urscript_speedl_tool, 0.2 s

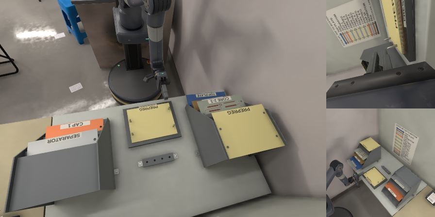R 74 716 433, 24 5 -97, -2 100 4, 12. Base. Camera 798, 7 89 45, 100 -8 0

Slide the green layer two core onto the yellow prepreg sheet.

speedl(in_tool([-0.215, -0.082, 0.053, 0.06, 0.00, 0.00]), a=5)
rq_move(227)
set_base([0.000, 0.000, 0.00])
